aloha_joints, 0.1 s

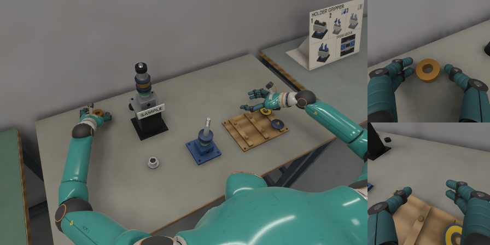R joints 32 61 -21 100 -100 43 -107, 571 -260 86, 64 54 -55, 65 -76 0, 67, tips 0 -43 145, 12 41 146, -12 42 147. L joints 46 47 -25 62 -124 30 -102, 720 391 21, 85 -12 -52, -24 -96 -16, 61, tips 0 40 146, 12 -39 147, -12 -38 147. Torso joints 484. Base. Camera -38 220 824, 60 -18 -78, -26 -96 3
[0.796, 0.819, -0.445, 1.081, -2.172, 0.528, -1.773, 0.49, 0.000, 0.040, 0.146, 0.012, -0.039, 0.147, -0.012, -0.038, 0.147, 0.554, 1.067, -0.364, 1.750, -1.747, 0.746, -1.871, 0.53, 0.000, -0.043, 0.145, 0.012, 0.041, 0.146, -0.012, 0.042, 0.147, 0.484, 0.000, 0.000, 0.000]

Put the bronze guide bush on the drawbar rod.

[0.796, 0.818, -0.445, 1.081, -2.172, 0.528, -1.772, 0.45, 0.000, 0.036, 0.146, 0.012, -0.035, 0.147, -0.012, -0.034, 0.147, 0.554, 1.067, -0.364, 1.749, -1.747, 0.746, -1.872, 0.54, 0.000, -0.043, 0.145, 0.012, 0.042, 0.146, -0.012, 0.042, 0.146, 0.484, 0.000, 0.000, 0.000]
